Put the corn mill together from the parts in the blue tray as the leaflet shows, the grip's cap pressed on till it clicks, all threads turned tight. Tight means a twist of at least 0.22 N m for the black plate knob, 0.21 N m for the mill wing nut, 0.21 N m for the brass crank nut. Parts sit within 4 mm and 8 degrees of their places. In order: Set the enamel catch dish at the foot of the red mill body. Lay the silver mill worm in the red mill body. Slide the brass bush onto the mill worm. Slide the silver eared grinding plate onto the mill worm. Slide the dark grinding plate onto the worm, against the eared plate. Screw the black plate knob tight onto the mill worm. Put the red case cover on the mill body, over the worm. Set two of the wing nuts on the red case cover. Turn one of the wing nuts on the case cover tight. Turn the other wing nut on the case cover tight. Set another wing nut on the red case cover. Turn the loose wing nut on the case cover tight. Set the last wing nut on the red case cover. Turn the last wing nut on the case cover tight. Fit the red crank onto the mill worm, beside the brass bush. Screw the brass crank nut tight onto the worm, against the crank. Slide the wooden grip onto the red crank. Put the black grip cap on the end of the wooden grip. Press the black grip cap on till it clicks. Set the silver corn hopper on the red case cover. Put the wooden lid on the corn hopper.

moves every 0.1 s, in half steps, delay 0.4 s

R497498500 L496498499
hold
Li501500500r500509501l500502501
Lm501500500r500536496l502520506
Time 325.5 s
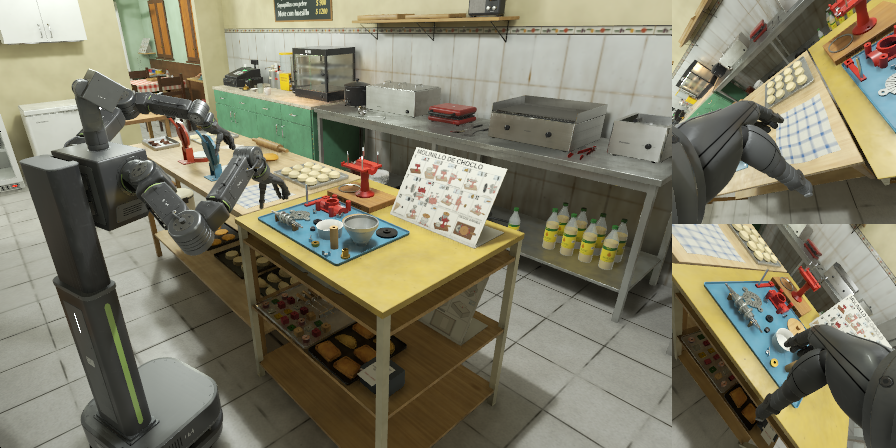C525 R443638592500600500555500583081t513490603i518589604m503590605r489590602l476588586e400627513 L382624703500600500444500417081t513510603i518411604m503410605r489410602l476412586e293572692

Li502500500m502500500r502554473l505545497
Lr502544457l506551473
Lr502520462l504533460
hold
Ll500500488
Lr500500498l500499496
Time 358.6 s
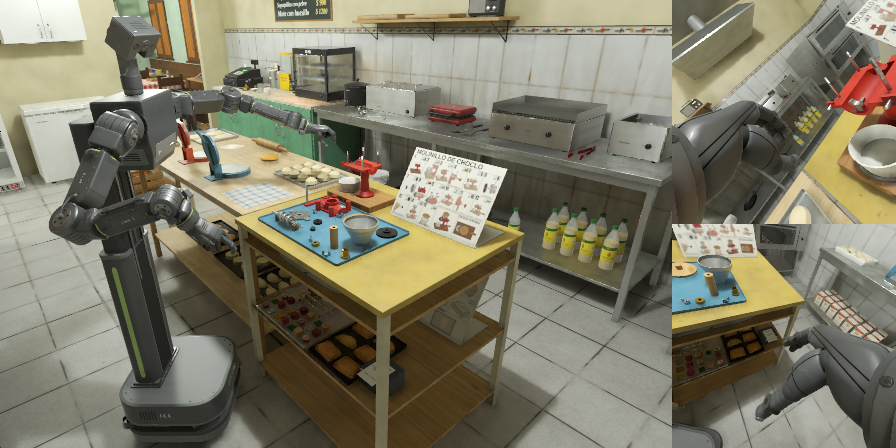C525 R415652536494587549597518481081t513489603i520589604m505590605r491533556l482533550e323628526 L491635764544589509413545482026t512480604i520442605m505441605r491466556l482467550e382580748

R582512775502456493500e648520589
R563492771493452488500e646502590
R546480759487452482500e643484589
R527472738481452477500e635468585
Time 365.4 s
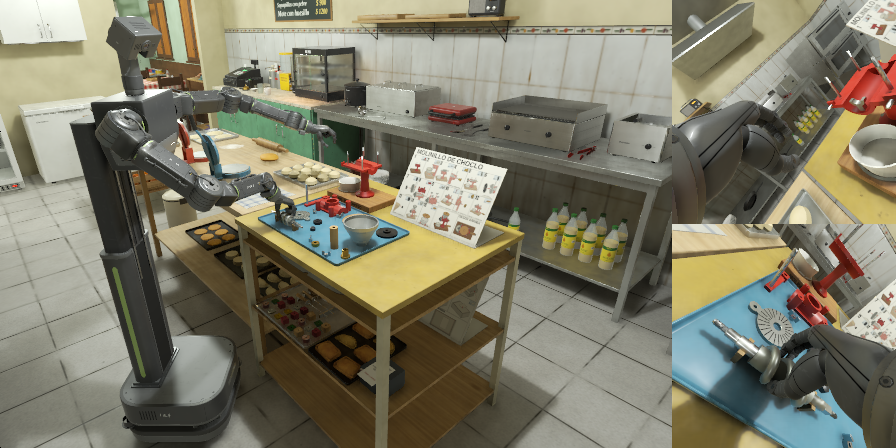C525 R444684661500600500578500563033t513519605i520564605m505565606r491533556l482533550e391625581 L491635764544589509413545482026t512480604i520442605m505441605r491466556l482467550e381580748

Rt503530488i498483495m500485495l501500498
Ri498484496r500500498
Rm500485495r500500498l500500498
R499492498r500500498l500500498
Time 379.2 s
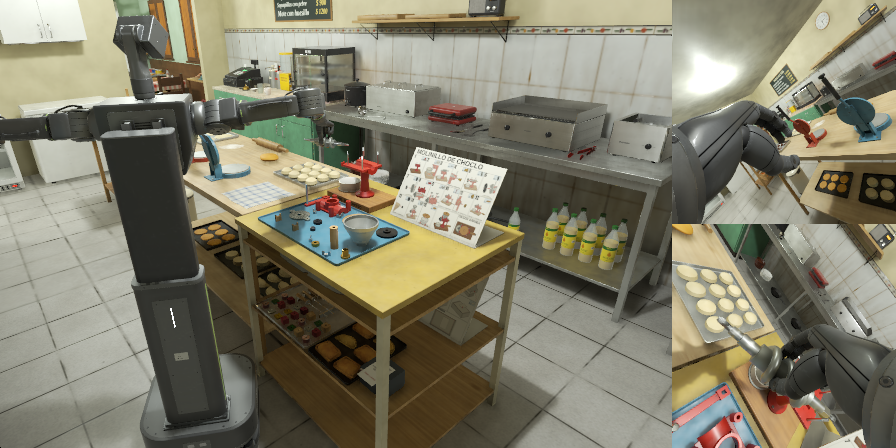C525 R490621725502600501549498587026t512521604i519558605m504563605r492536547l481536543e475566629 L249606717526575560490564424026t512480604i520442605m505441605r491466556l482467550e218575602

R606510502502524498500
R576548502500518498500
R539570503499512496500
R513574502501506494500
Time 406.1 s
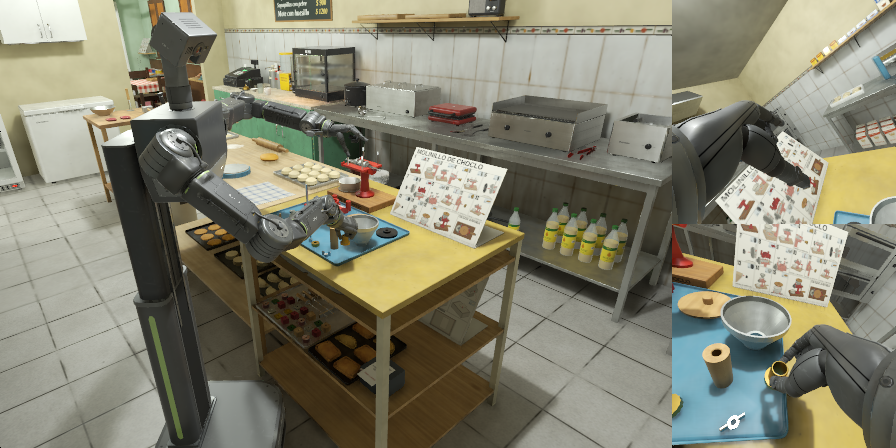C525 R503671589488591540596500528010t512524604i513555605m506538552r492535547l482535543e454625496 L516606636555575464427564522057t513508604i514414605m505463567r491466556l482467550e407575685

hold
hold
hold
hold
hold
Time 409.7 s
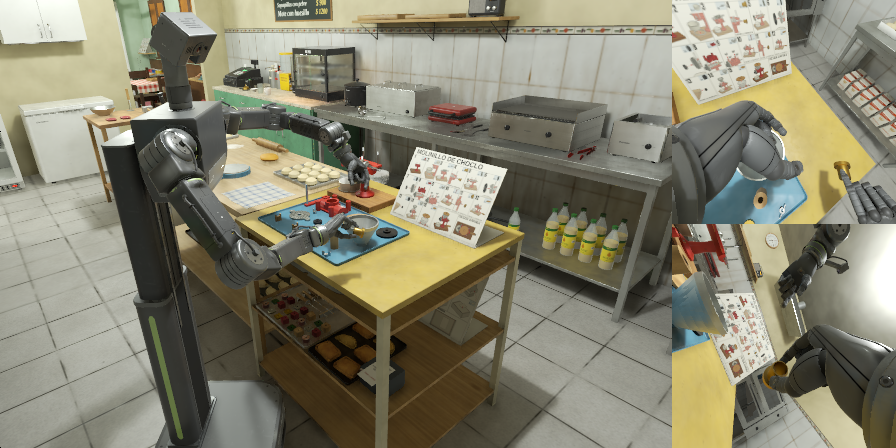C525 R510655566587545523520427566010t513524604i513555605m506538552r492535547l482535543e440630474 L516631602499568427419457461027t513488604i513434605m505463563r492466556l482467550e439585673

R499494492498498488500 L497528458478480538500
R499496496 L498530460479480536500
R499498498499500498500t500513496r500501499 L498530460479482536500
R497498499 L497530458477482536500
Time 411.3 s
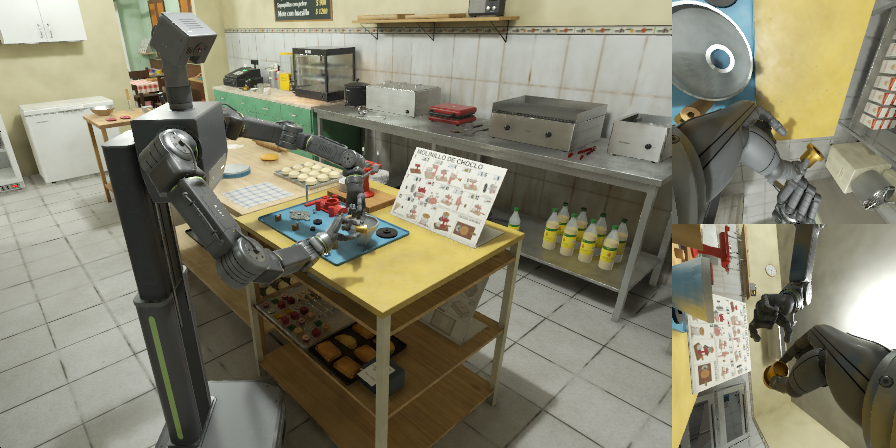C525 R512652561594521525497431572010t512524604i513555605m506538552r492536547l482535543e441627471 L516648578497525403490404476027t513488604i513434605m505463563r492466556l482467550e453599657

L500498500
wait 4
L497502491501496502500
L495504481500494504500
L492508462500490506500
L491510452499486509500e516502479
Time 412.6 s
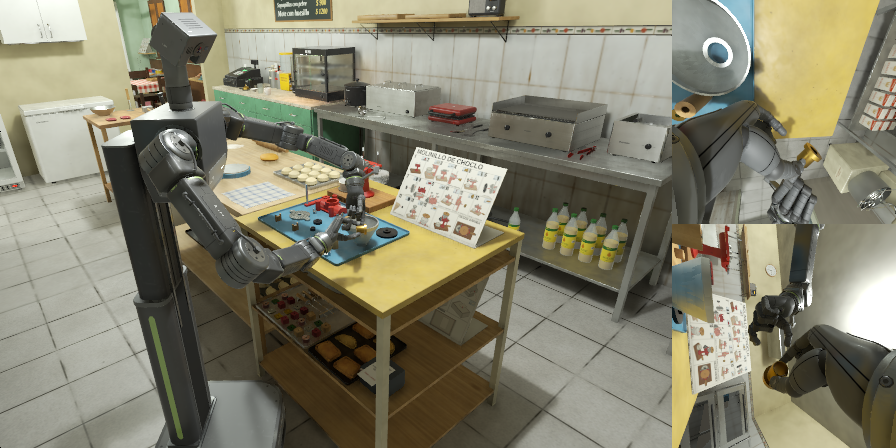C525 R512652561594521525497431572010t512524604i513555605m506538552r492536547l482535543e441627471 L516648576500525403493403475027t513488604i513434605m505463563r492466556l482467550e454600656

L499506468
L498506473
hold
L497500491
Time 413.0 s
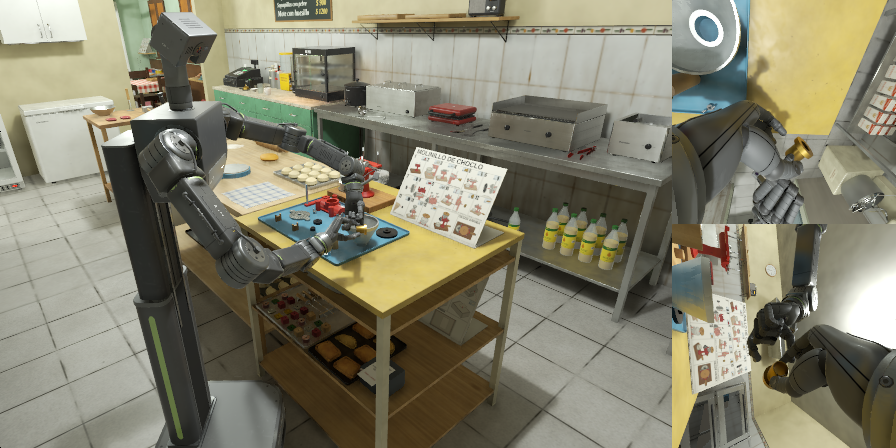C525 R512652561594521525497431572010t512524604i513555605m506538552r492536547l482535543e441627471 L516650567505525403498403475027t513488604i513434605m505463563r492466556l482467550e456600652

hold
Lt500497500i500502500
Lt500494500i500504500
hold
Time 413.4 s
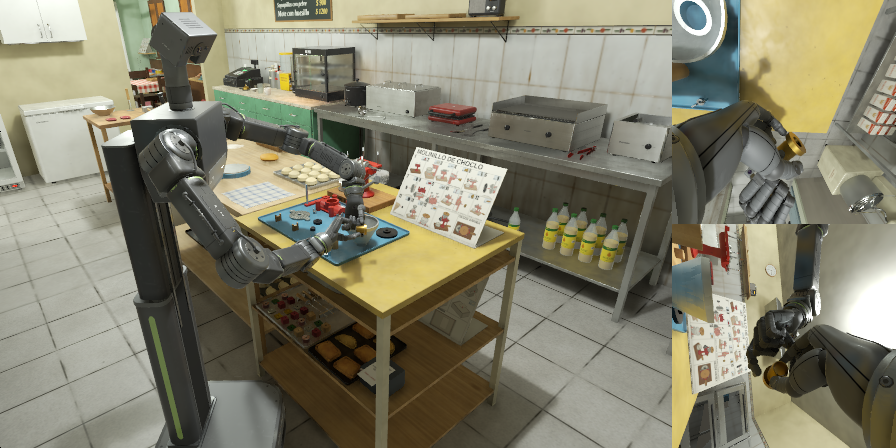C525 R512652561594521525497431572010t512524604i513555605m506538552r492536547l482535543e441627471 L516652563505525403499403475027t513488604i513434605m505463563r492466556l482467550e458601649

Li500504500
Lt500496500i500504500
hold
Lt500497500i500503500
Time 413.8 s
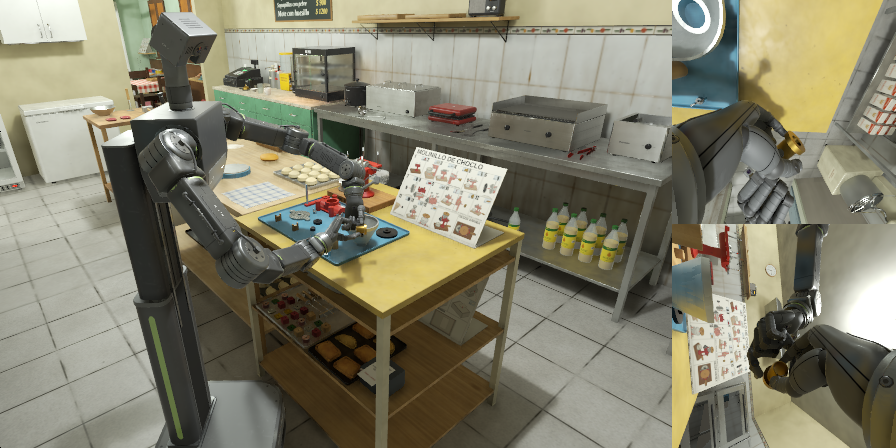C525 R512652561594521525497431572010t512524604i513555605m506538552r492536547l482535543e441627471 L516652563505525403499403475021t513484604i513437605m505463563r492466556l482467550e458601649

Lt500497500i500503500
Lt500497500
Lt500497500i500503500
Lt500497500i500503500
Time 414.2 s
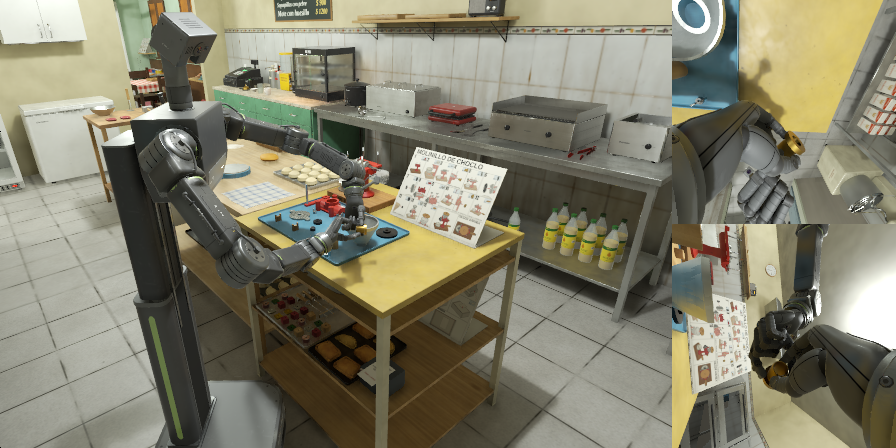C525 R512652561594521525497431572010t512524604i513555605m506538552r492536547l482535543e441627471 L516652563505525403499403475016t513480604i513441605m505463563r492466556l482467550e458601649

Lt500496500
Lt500499500i500501500
Lt500494498i500506498m500500498r500500499l501500499
Lt500489497i501511497m500500497r500500497l501500498
Lt501488497i502512497
Lt501488497i502512497m500500497l501500498
Lt501487497r500500498l500500498
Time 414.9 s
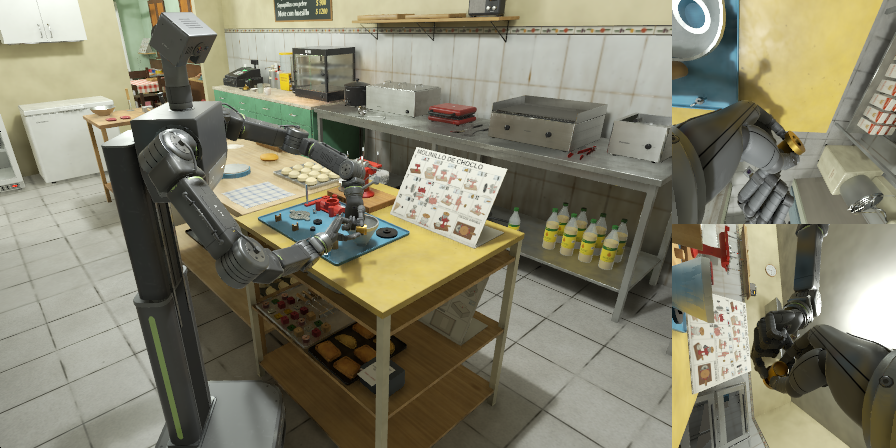C525 R512652561594521525497431572010t512524604i513555605m506538552r492536547l482535543e441627471 L516652563505525403499403475011t513477605i513443605m505463563r492466556l482467550e458601649

Lm500500497r500500498
Lr500500498l500500498
Rt502513497
Lm500500498r500500498l500499498
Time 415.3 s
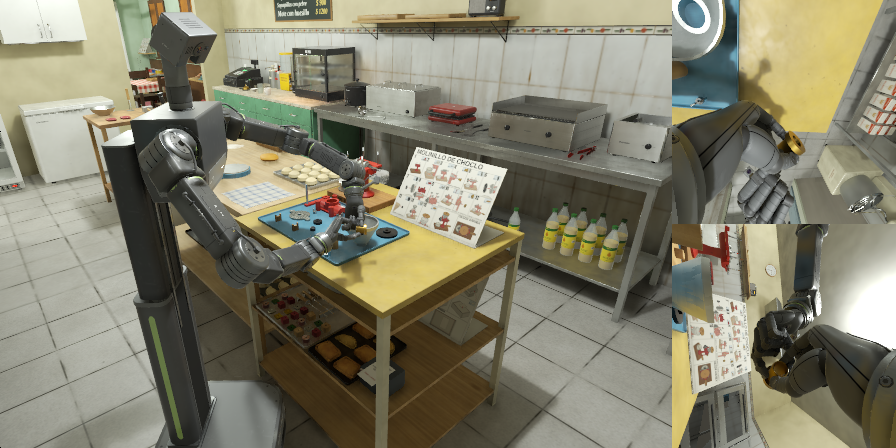C525 R512652561594521525497431572010t512524604i513555605m506538552r492536547l482535543e441627471 L516652563505525403499403475009t513476604i513445605m505463559r492467553l483467548e458601649

hold
hold
Rt501507498i501493498 Lm500500498r500499498l500499498
Rt499500500i500500501
Rt500499500i500501500
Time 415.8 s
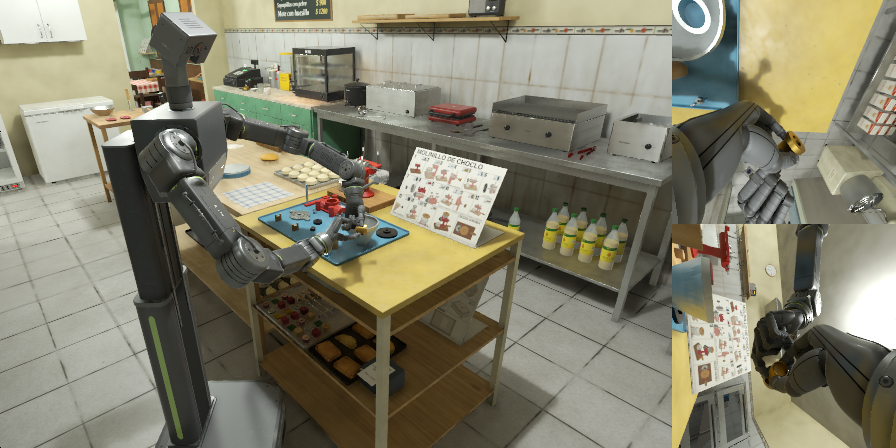C525 R512652561594521525497431572010t512524605i513555605m506538552r492536547l482535543e441627471 L516652563505525403499403475009t513476604i513445605m505463555r492467549l482466545e458601649

Rt500499500i500502500
Rt500498499i500502499 Lt501488496m500499499r500499499
Rt500498500i500503500
Rt500494500i500505500m500499504r500500502l500500502
Rm500498506r500499503l500499503
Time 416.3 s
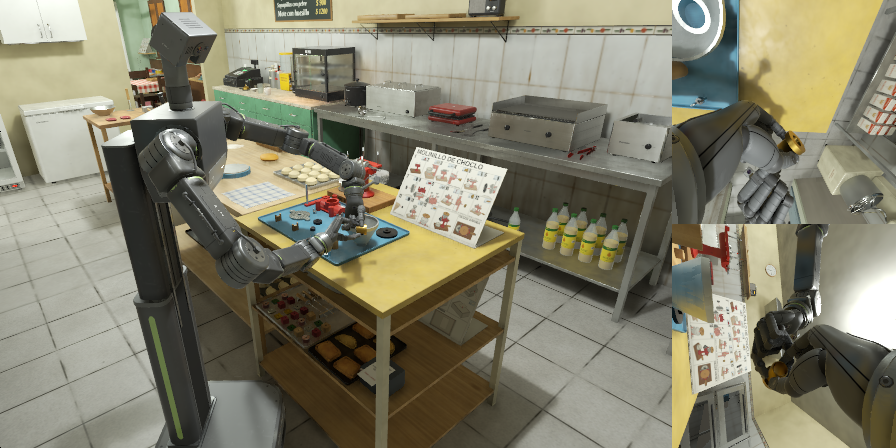C525 R512652561594521525497431572012t512522605i512556606m506538552r492536547l482535543e441627471 L516652563505525403499403475009t513476604i513445605m505463554r492466548l482465543e458601649

Ri500503500m500499507r500498506l500498505
Rm500500505r500500504
Rm500500504r500500502l500500502
Rr500500502l501500501
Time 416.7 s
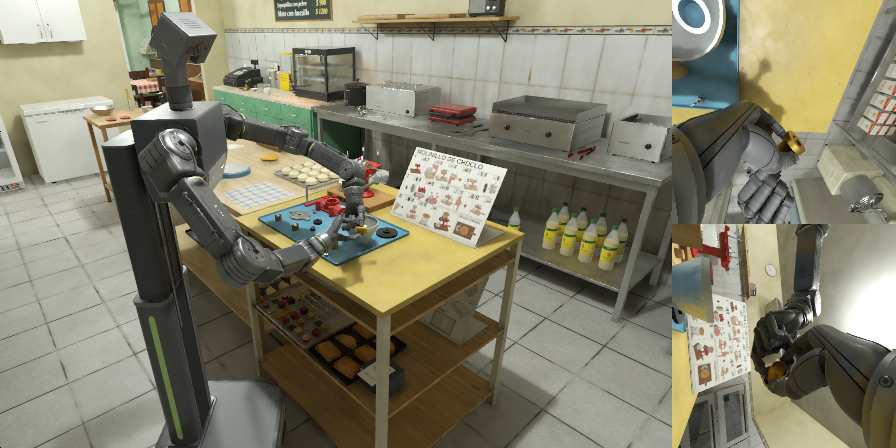C525 R512652561594521525497431572018t512518605i512560605m506537554r492536548l482535544e441627471 L516652563505525403499403475009t513475604i513445605m505462553r492465547l482465543e458601649

R493498498l501500501
R485496495
R474492493r500500502l500500501
R462490489l500500501
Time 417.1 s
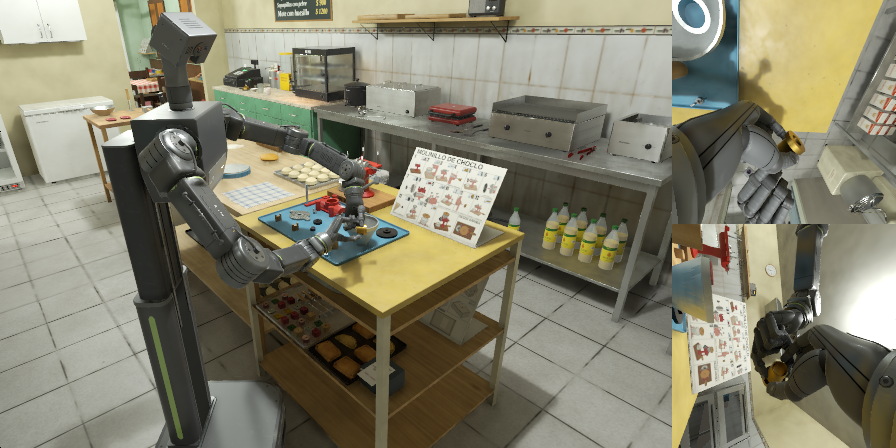C525 R512652561594521525497431572021t512516605i512562605m506536561r492535553l482533548e441627471 L516652563505525403499403475009t513475604i513445605m505462553r492465547l482465543e458601649

R448488485
R436484483
R434484484
R446486486
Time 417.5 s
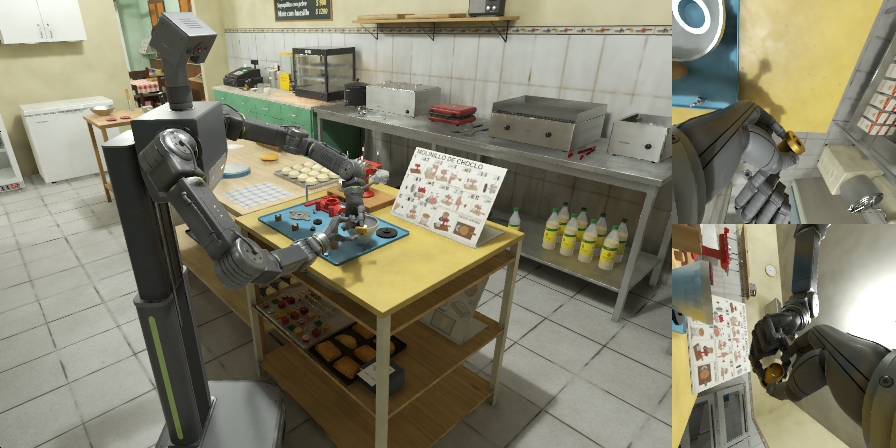C525 R509651560594522525497431572021t512516605i512562605m506536562r492534555l482533549e440627470 L516652563505525403499403475009t513475604i513445605m505462553r492465547l482465543e458601649

R464492490
hold
hold
hold
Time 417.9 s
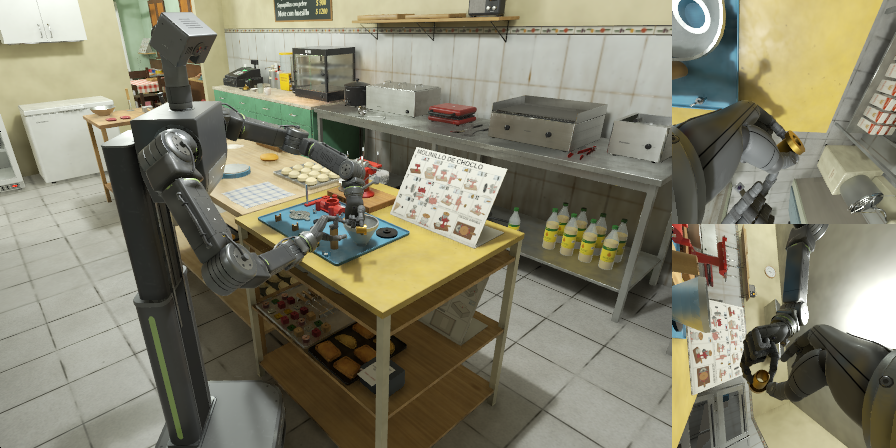C525 R500649558594522525497431572021t512516605i512562605m506536562r492534555l482533550e435627464 L516652563505525403499403475009t513475604i513445605m505462553r492465547l482465543e458601649

hold
hold
hold
R496498501
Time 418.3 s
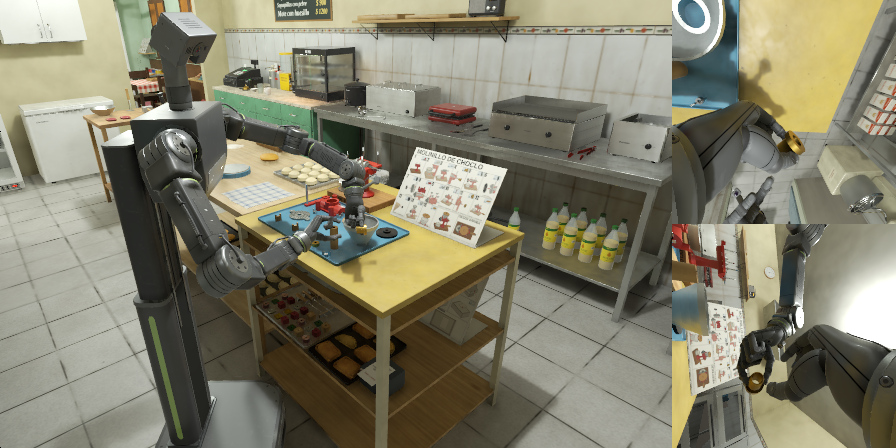C525 R497648557594522525497431572021t512516605i512562605m506536562r492534555l482533550e433627462 L516652563505525403499403475009t513475604i513445605m505462553r492465547l482465543e458601649

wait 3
R497500493 L499498509504502499500
R497500482 L504498522507504495500
R497498463 L510496545514506493500
R497498446 L515494569524510489500
R495498425 L520494593531514486500
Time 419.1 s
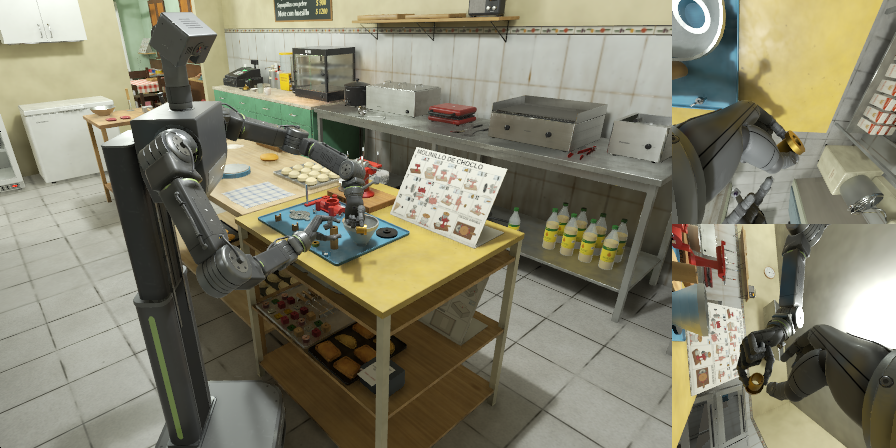C525 R497648557594521525497431572021t512516605i512562605m506536562r492534555l482533550e433627462 L516652563505525403499403475009t513475604i513445605m505462553r492465547l482465543e458601649

R496498410 L523492609537516484500
R495498408 L527492618541518483500e493456528
R497498418 L528492622542518482500
R498498439 L528492622542518482500
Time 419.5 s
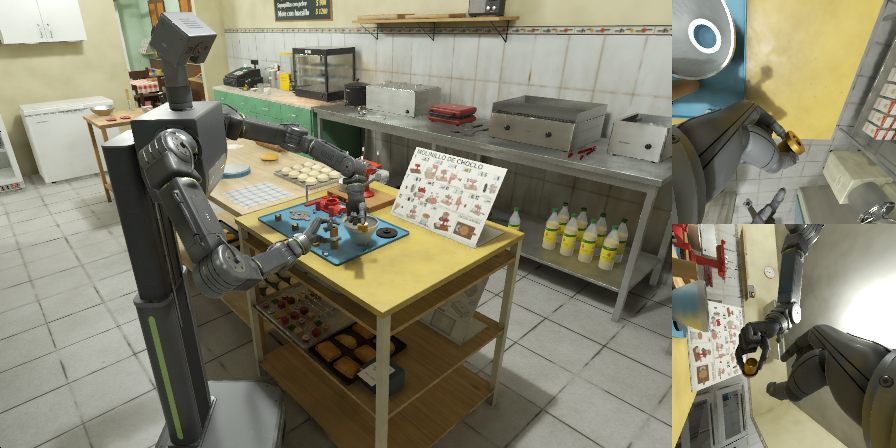C525 R496648552594521525497431572021t512516605i512562605m506536562r492534555l482533550e432625458 L518652569503532405494405468009t513475604i513445605m505462553r492465547l482465543e458599651

R498498460 L528492622542516480500
R499500479 L527492624542516480500
L527494624542518480500
L526494622542518482500
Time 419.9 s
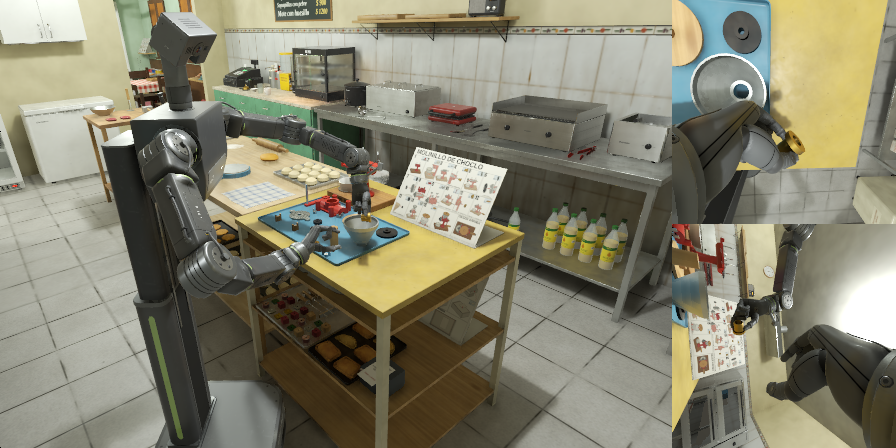C525 R496648536594522525497431572021t512516605i512562605m506536562r492534555l482533550e427617448 L523651591498554416480417448009t513475604i513445605m505462553r492465547l482465543e456591657

R497498499 L526494621544518481500e489474517
L526494621544516481500
L526494621544518479500
L526494621542518480500
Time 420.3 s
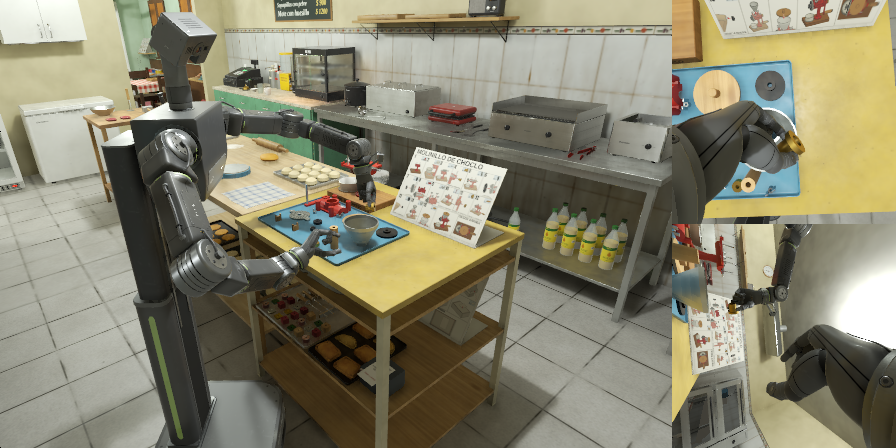C525 R496648532594521525497431572021t512516605i512562605m506536562r492534555l482533550e426616446 L527651612497572431465434433009t513475604i513445605m505462553r492465547l482465543e454588661

L526494621542518480500
L526494621542516480500
L526494621544516479500e491494510
L526496621544518479500e495494508
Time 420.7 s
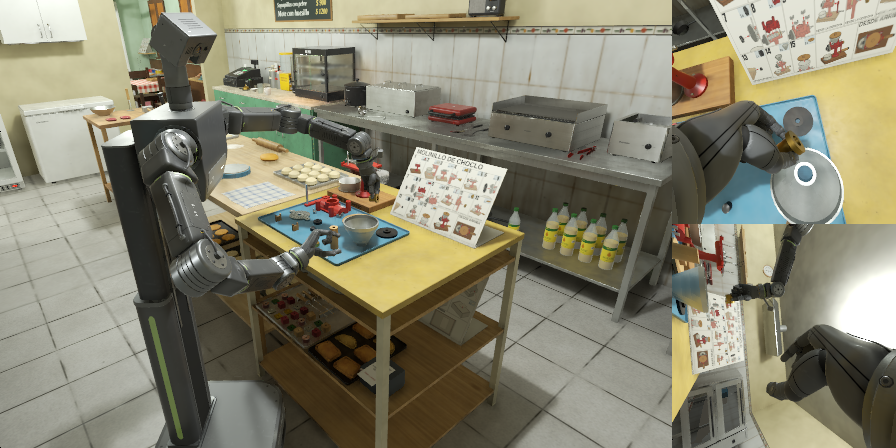C525 R496648532594521525497431572021t512516605i512562605m506536562r492534555l482533550e426616446 L532651632500587451452457424009t513475604i513445605m505462553r492465547l482465543e451584664

Re507496502 L526496621544518481500
L525496619542518480500
L526496621542518480500
L524498621544518479500
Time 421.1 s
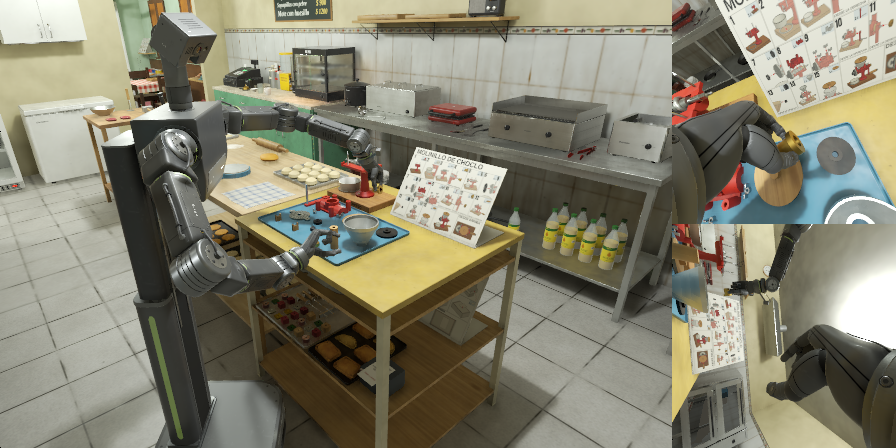C525 R496648532594521525497431572021t512516605i512562605m506536562r492534555l482533550e426616446 L537650653506596472441481422010t513475604i513445605m505462553r492465547l482465543e449583666

L523498619544516479500
L522498609540516481500
L518498594534514483500
L511498570527510488500t502489497i501513496r499499500
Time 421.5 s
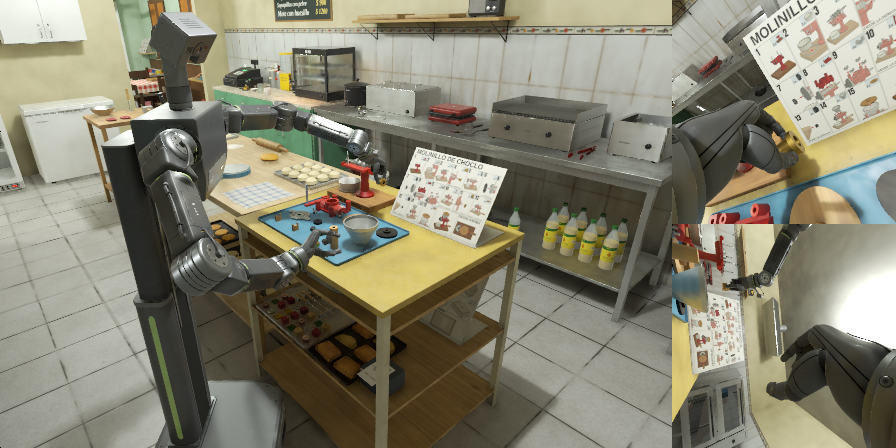C525 R496648532594521525497431572021t512516605i512562605m506536562r492534555l482533550e427615446 L542650672513599492433503426010t513475604i513445605m505462553r492465547l482465543e448583667

L507498548518508491500
L503496525511504494500
L500496511
hold
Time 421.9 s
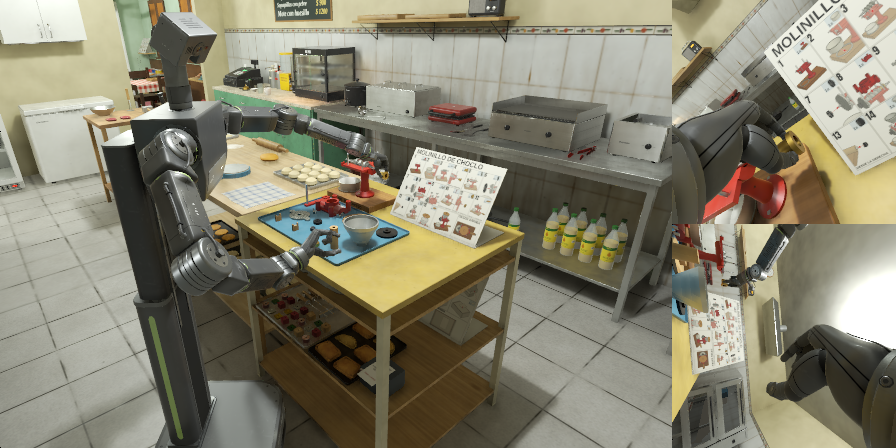C525 R496648532594522525497431572021t512516605i512562605m506536562r492534555l482533550e427615446 L546650691523597512428525435010t513475604i513445605m505462553r492465547l482465543e448587666

L497498499502500499500
hold
hold
L497496499 E508500
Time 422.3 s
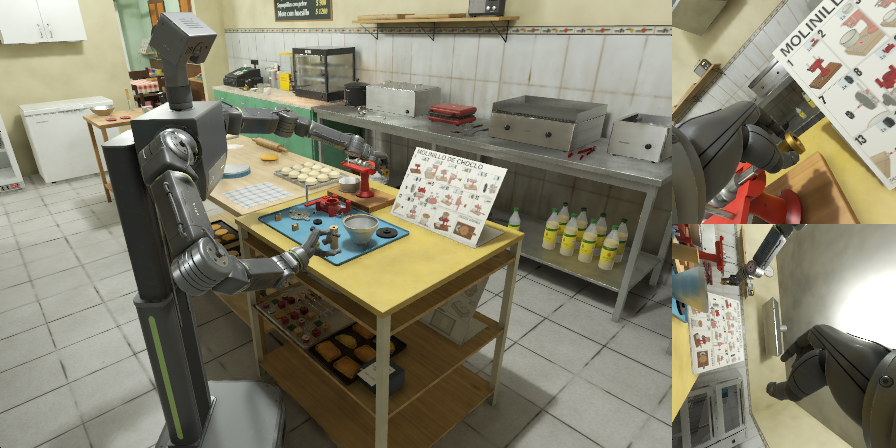C525 R496648532594521525497431572021t512516605i512562605m506536562r492534555l482533550e427615446 L548650698527594519427533440010t514476604i512445605m505462553r491464547l482465543e448588665

E531499
E563497
Lt500488497 E596495
E619494
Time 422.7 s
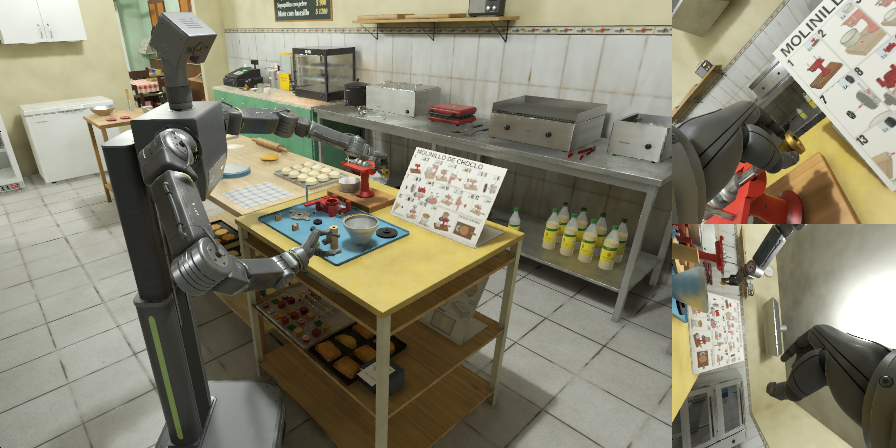C525 R496648532594521525497431572021t512516605i512562605m506536562r492534555l482533550e427615446 L548650698528594519427534440010t514476604i512445605m505462553r491464547l482465543e449589665

E627494
E619494
E595495
E560497
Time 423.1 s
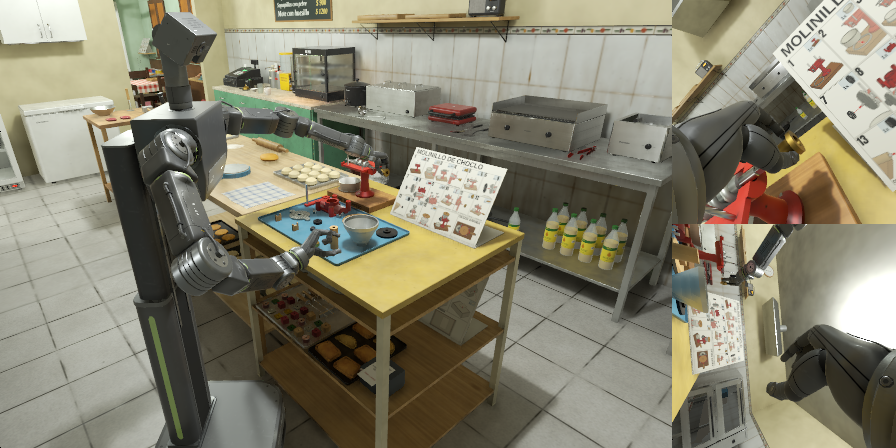C525 R496648532594521525497431572021t512516605i512562605m506536562r492534555l482533550e427615446 L548650698528594519427534440010t514476604i513445605m505462553r491464547l482465543e449589665

hold
hold
hold
hold
